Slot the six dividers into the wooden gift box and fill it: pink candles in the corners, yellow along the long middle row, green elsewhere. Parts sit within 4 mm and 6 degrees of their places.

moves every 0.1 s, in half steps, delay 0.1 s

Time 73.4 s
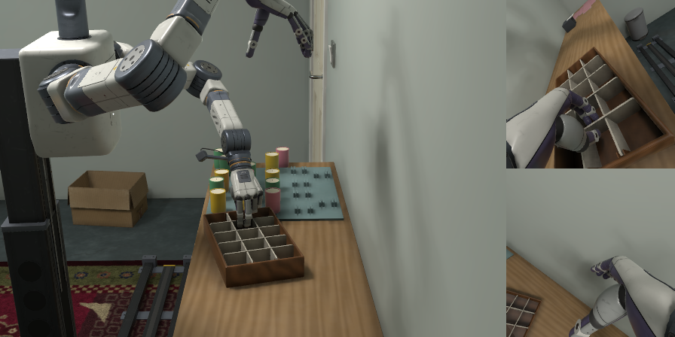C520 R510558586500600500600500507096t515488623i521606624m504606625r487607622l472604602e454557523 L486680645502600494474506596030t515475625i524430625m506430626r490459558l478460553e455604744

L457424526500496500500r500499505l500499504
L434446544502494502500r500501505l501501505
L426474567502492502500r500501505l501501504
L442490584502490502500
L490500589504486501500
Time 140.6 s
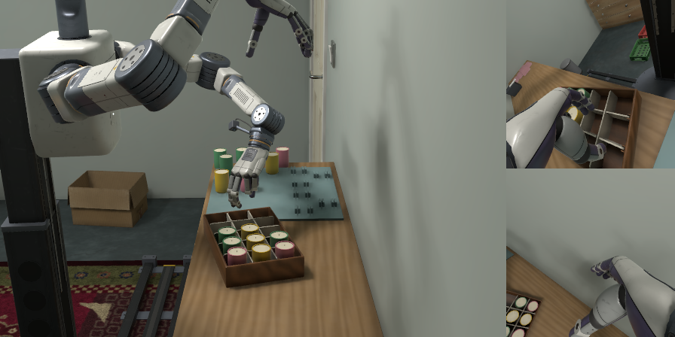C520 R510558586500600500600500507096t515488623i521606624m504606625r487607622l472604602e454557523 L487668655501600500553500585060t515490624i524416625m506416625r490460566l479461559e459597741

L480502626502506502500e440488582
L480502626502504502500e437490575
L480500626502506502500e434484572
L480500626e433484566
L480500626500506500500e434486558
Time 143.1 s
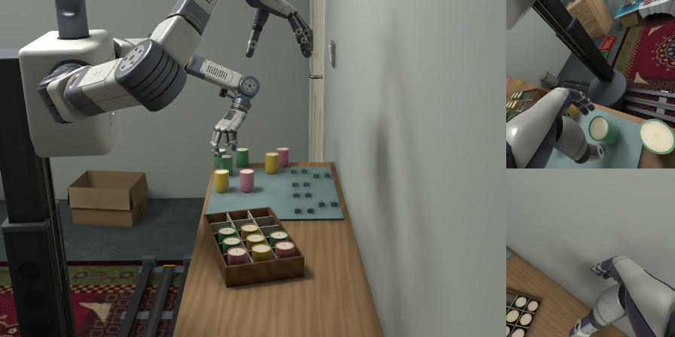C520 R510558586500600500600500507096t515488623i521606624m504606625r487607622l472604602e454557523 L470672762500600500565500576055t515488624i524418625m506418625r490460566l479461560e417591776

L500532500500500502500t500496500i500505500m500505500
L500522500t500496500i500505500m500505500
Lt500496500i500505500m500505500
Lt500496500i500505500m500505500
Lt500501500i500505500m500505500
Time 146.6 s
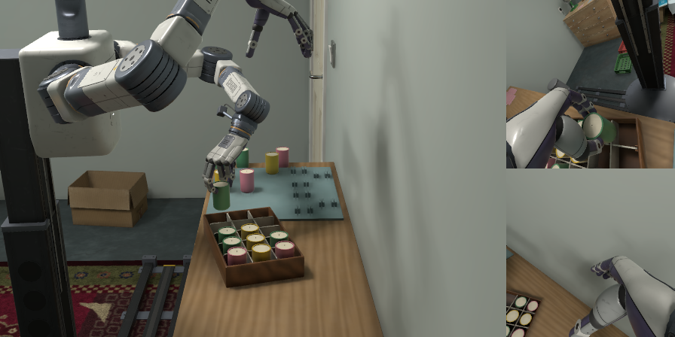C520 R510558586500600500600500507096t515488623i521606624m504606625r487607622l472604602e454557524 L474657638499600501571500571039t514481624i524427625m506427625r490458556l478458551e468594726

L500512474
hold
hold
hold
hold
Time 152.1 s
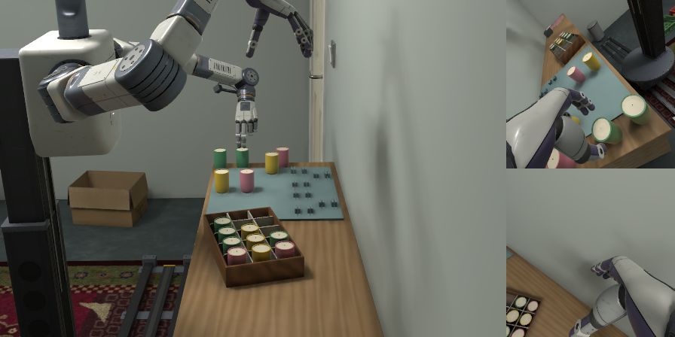C520 R510558586500600500600500507096t515488623i521606624m504606625r487607622l472604602e454557523 L483671786500600499502501600060t515491624i524416625m507416625r490460566l479461559e423594772

hold
L502516500t500494500i500505500m500505500
L502532500
L500544498i500505500m500505500
L500542500t500496500i500505500m500505500
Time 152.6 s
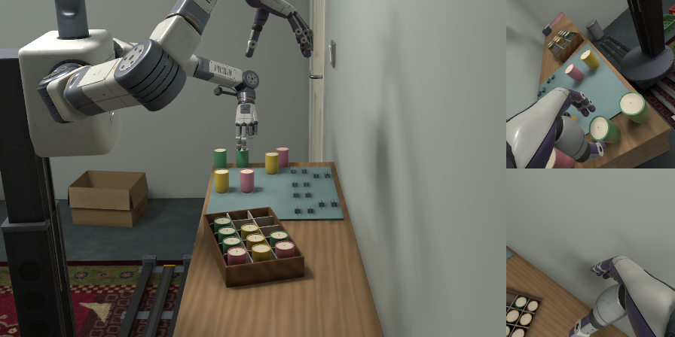C520 R510558586500600500600500507096t515488623i521606624m504606625r487607622l472604602e454557523 L483676786500600500502500600050t515486624i524420626m507421625r490460566l479461559e425597771

L500528500t500496500i500505500m500505500
Li500505500m500505500
L500502500t500496500i500506500m500505500
Lt500501500i500506500m500505500
Lt500499500i499501500m500501500
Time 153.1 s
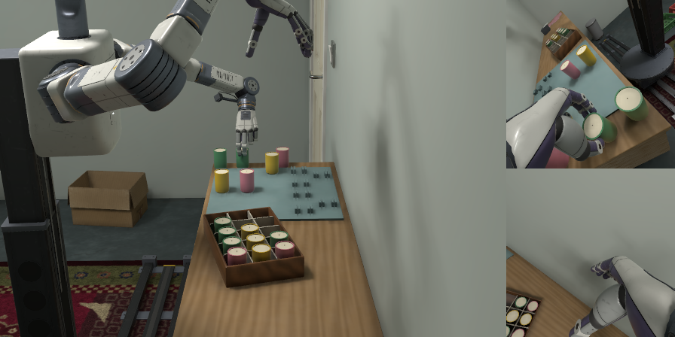C520 R510558586500600500600500507096t515488623i521606624m504606625r487607622l472604602e454557523 L483679786500600500502500600042t515483624i524427626m507427626r490460566l479461559e427599770

L500498502t500493499i499502499m500502499r500500499l500500499
L500484502t501486498i499504499m500503498r500500497l500500497
L500462498t501486498i499506499m500505498l501500497
L502428488t501486498i499508499m499507498r500500497
L504402472500502500500r500500497l501499498e461444530
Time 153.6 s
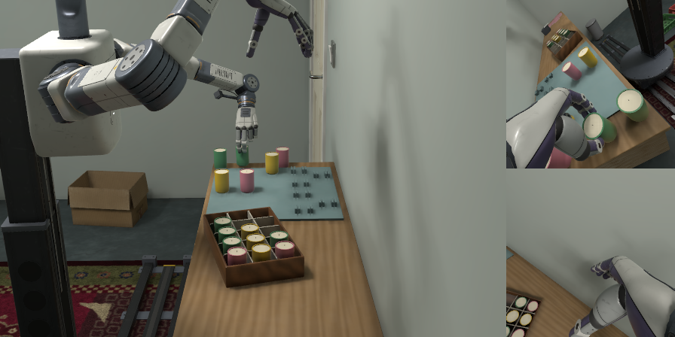C520 R510558586500600500600500507096t515488623i521606624m504606625r487607622l472604602e454557523 L483673786500600500502500600040t515481624i524426626m506427625r490460563l479461557e423596772

L507402442500504500500l501499498e455442527
L512420413500508500500r500500497l500500498
L516452387500510500500r500500497l500500498
L518478377500512502500
L521494372498512502500t500487498r500499497l500499498
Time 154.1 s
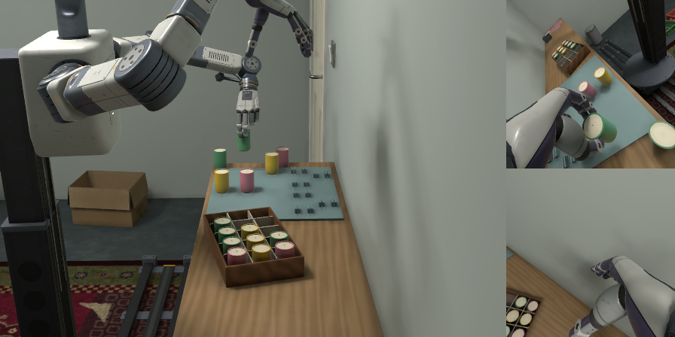C520 R510558586500600500600500507096t515488623i521606624m504606625r487607622l472604602e454557523 L486657766500600501508499600039t515482624i524427626m506428625r490460559l479460553e416587776

L521498372498512500500e523498494
L521500372498512500500
L519498371500512500500r499499499l500499499
L519500369500512500500
L519500371500512500500
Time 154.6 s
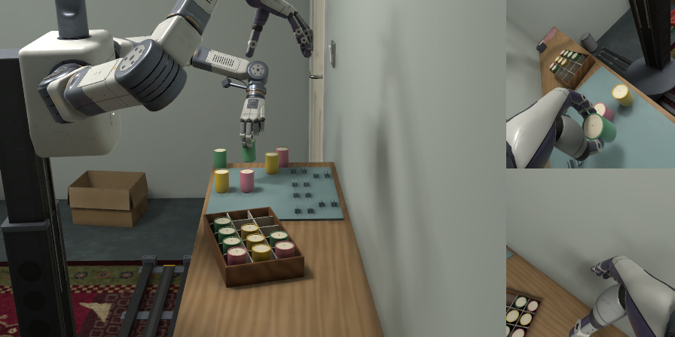C520 R510558586500600500600500507096t515488623i521606624m504606625r487607622l472604602e454557524 L490657736500600501518499598039t515482624i524427626m506428625r490459557l478459552e423587774

L519500371498512500500r500498499l500499499e557504473
L519498371498512500500e562502467
L519498371498512500500e563502463
L519498371500510500500e568508456
L519500371500510500500e569510450
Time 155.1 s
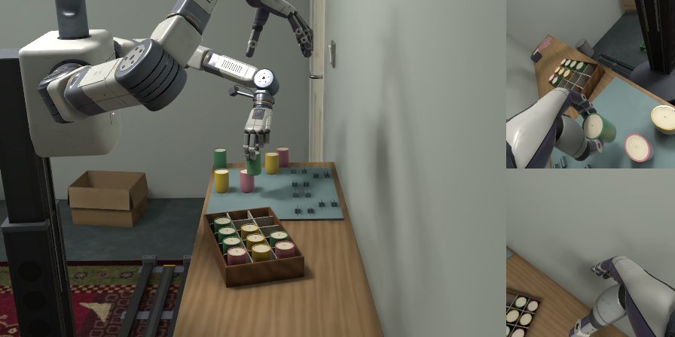C520 R510558586500600500600500507096t515488623i521606624m504606625r487607622l472604602e454557523 L495657706499600500527500596039t515482624i524427626m506428625r490457556l478458551e437589766

L521498370500512498500e572508443
L521498372498512498500e573510435
L520500374498512500500e572508429
L519500371498512500500e574508419
L519500369500512500500e571506412
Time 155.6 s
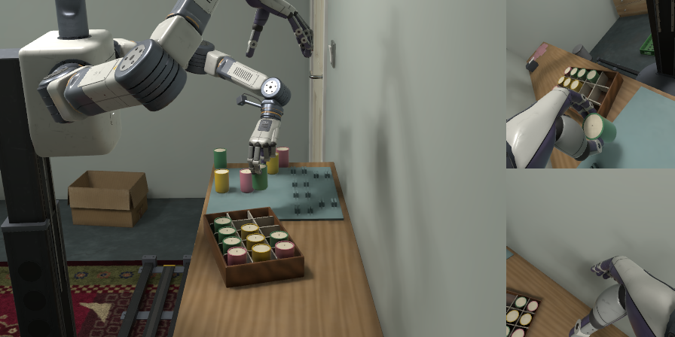C520 R510558586500600500600500507096t515488623i521606624m504606625r487607622l472604602e454557524 L500658675500600500536500593039t515482624i524427626m506428625r490457556l478458551e454591750

L519498371500512500500e563506409
L519500371500512500500e558510402
L518500373498512500500e553512395
L518500375498512498500e545512394
L517502379498510498500e540506391
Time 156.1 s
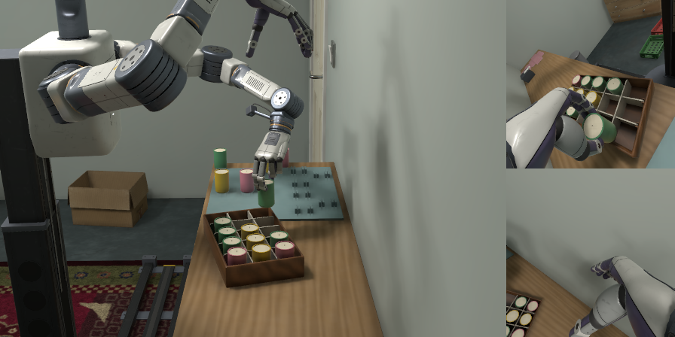C520 R510558586500600500600500507096t515488623i521606624m504606625r487607622l472604602e454557524 L504658646499600500545500589039t515482624i524427626m506428625r490457556l478458551e468593726

L516504385500510498500
L515506409500508500500
L510504437500506500500
L505504468
hold
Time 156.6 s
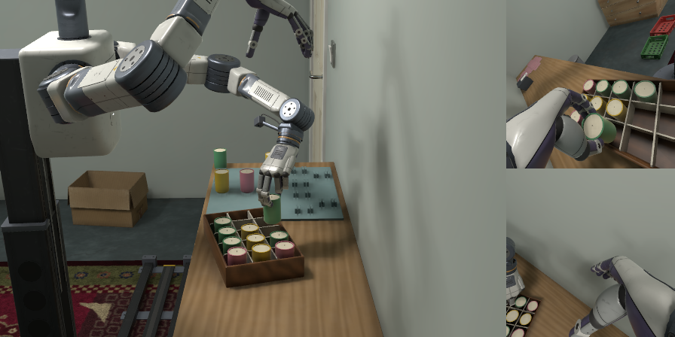C520 R510558586500600500600500507096t515488623i521606624m504606625r487607622l472604602e454557524 L507659626499600501550500586039t515482624i524427626m506428625r490457556l478458551e473595707

hold
hold
hold
L500508500
L500522500
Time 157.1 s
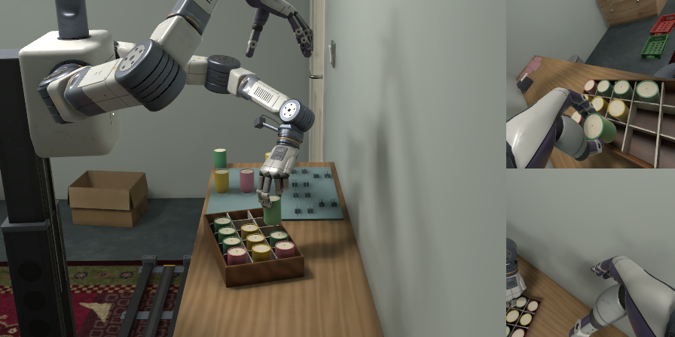C520 R510558586500600500600500507096t515488623i521606624m504606625r487607622l472604602e454557524 L507659626500600500550500586039t515482624i524427626m506428625r490457556l478458551e473595707

L500544500
L500560500500500498500
L500572500e495534483
L500570500m501505499e493532483
L500556500e495528483
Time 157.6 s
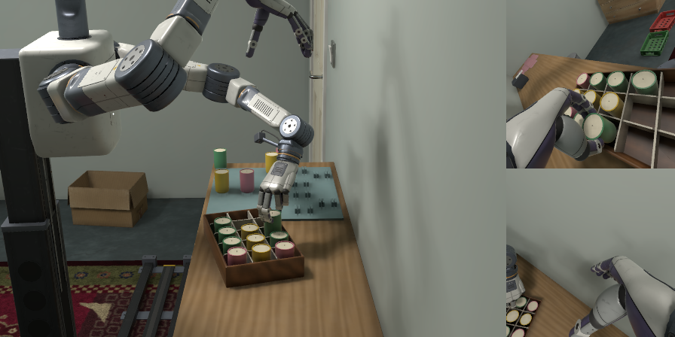C520 R510558586500600500600500507096t515488623i521606624m504606625r487607622l472604602e454557524 L507673626500600500550500586040t515482624i524427626m506428625r490457556l478458551e471602704

L500538500e496518489
L500520500e497510495
hold
hold
hold
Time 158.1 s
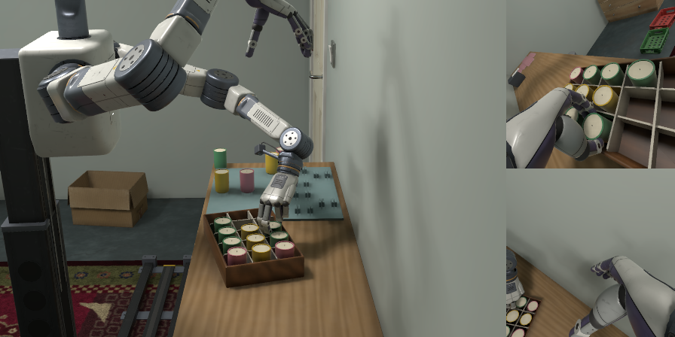C520 R510558586500600500600500507096t515488623i521606624m504606625r487607622l472604602e454557523 L507678626501600500550499586040t514482624i524427626m507427625r490457556l478458551e471605702

L500502500
Lt501493499i500504499m500503499
Lt499500500i500501500m500501500
Lt500502500i500498500m500498500
Lt500504500i500495500m500495500
L500494500t501509500i500488500m500488500r500501502l500501501
L500476500t501509500i500488500r500503503l501503503
L500450512500498500500t501504500m500493500r500502506l500501504
L501426533500494500500i500499500r500501504l501502504
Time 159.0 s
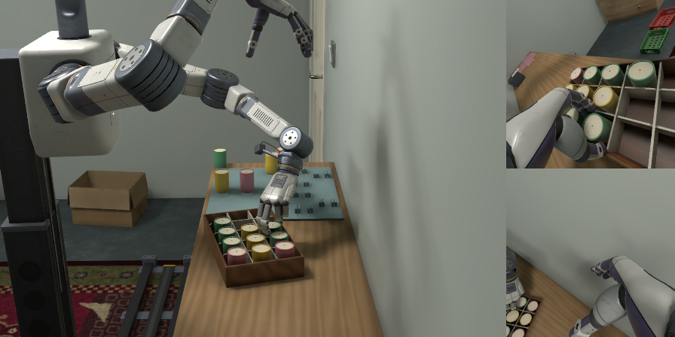C520 R510558586500600500600500507096t515488623i521606624m504606625r487607622l472604602e454557523 L507675626501600500550499586061t515491624i524415626m507416625r490459558l478460552e471603704

L501430567500488500500r500500503l501501506e496452588
L500454599498482500500i500502500m500501500r500500502e487462607
L501484622500478500500r500500502
L501498630500478502500r500500502
L501500630500478502500r500500502l500500501
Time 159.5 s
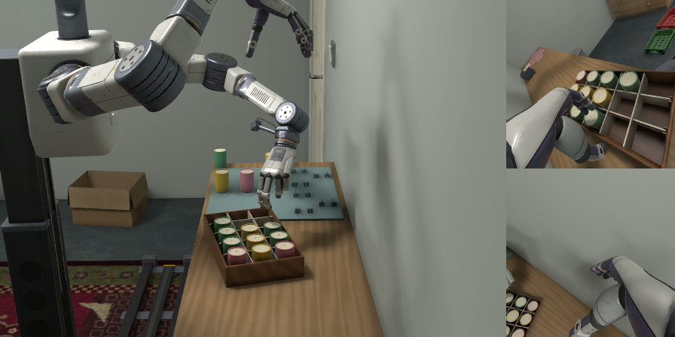C520 R510558586500600500600500507096t515488623i521606624m504606625r487607622l472604602e454557524 L507664645501600500539499592060t515491624i524416626m507416625r490460563l479461559e467596728

L501502630500478502500r500500502e447492603
L501500630500478500500r500500502e447490593
L501500630500478500500e444486586
L502500628500476500500e441488580
L502502628500476500500
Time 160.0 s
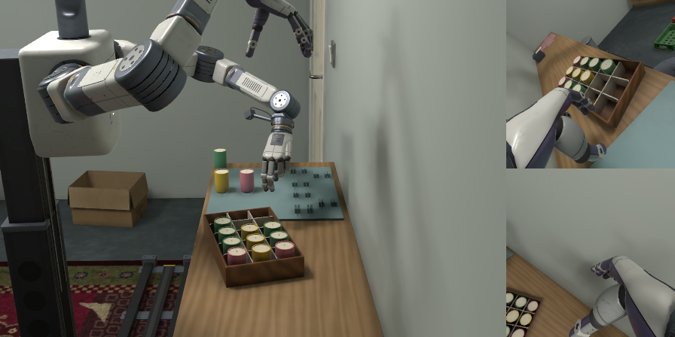C520 R510558586500600500600500507096t515488623i521606624m504606625r487607622l472604602e454557523 L508664676501600500522500598060t515491624i524416626m507416625r490460566l479461560e454594750

L502500628500478500500
L501500630500478502500
L501500630500478502500e441490551
L501500630502476500500e448488544
L501500630502476500500e451488539
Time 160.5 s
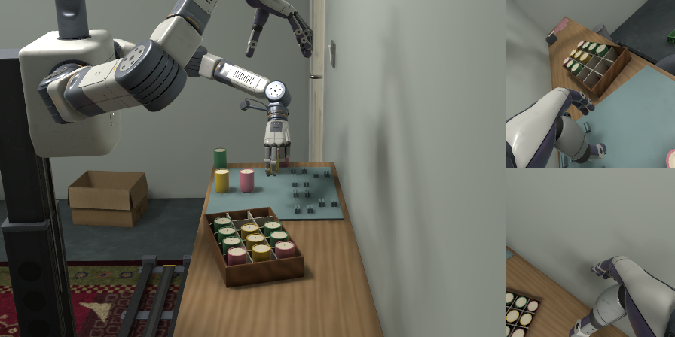C520 R510558586500600500600500507096t515488623i521606624m504606625r487607622l472604602e454557523 L508665706500600499504501600060t515491624i524416626m507416625r490460566l479461560e440592763

L502500628502478500500e452494533
L502500628500478500500e461498526
L501500630500478500500e462500522
L501502630500476500500e471500518
L500506626500478500500e482500511
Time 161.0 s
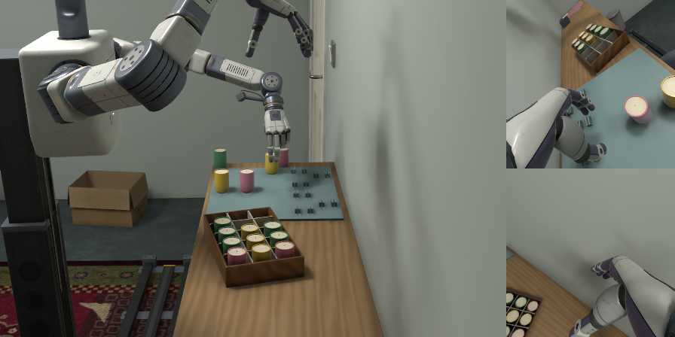C520 R510558586500600500600500507096t515488623i521606624m504606625r487607622l472604602e454557523 L508664736501600500485500599060t515491624i524416626m507416625r490460566l479461560e431592769

L501512622500478500500
L502522614502480500500
L503530598502482500500
L501530569502488500500
L502524539500494500500
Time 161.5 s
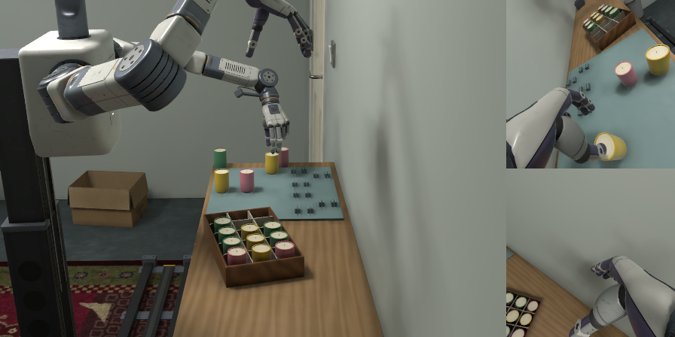C520 R510558586500600500600500507096t515488623i521606624m504606625r487607622l472604602e454557523 L508669763500600500469500595060t515491624i524416626m507416625r490460566l479461560e431595769

L501512516
hold
hold
hold
L500512500t500495500i500504500m500505500
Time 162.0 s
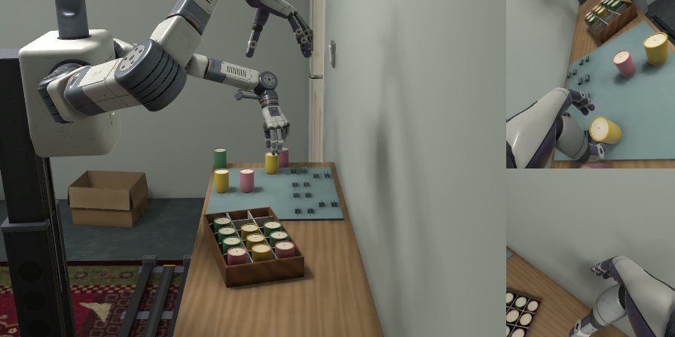C520 R510558586500600500600500507096t515488623i521606624m504606625r487607622l472604602e454557523 L509671766500600500467500595060t515491624i524416626m507416625r490460566l479461560e432596768

L500524500
L500534500t500495500i500505500m500505500
L500532500500498500500t500496500i500505500m500505500
L500522500t500496500i500505500m500505500
Lt500496500i500505500m500505500
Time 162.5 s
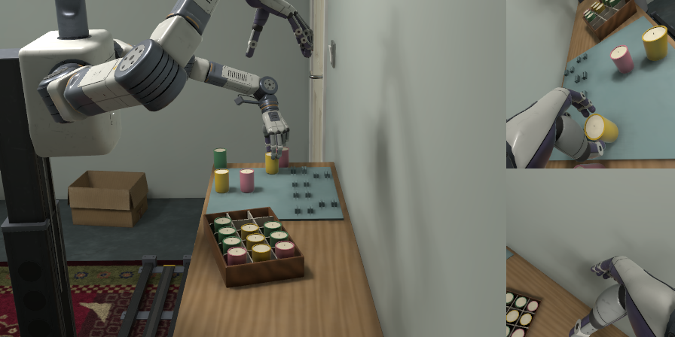C520 R510558586500600500600500507096t515488623i521606624m504606625r487607622l472604602e454557523 L509677766500600500467500594047t515485624i524422626m507423626r490460566l479461560e433599766

Lt500496500i500506500m500505500
L500500500t500501500i500506500m500506500
Lt500499500i500501500m500501500
Lt500494499i499502499m500502499r500500499l500500499
L500486502t501487498i499503499m499503498r500500497l500500497
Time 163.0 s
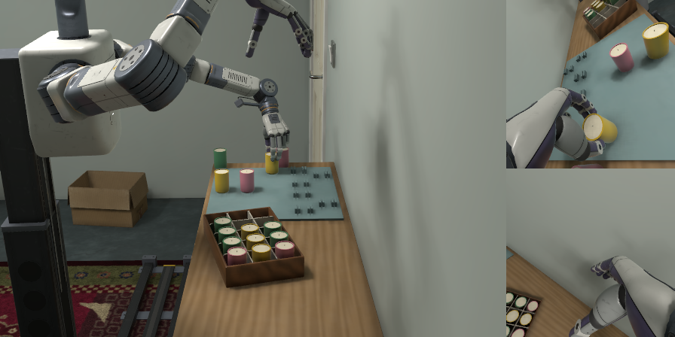C520 R510558586500600500600500507096t515488623i521606624m504606625r487607622l472604602e454557523 L509677766500600500467500594042t515484624i524427626m507427626r490460566l479461560e433600766

L498466500t501485498i499506499m499506498l501500497
L498432489500498500500t501487498r500500497e478456525
L496408473500496500500t500487498i499508499m500507498r500500497l501499497
L491408444500492500500
L487426415500488500500r500500497
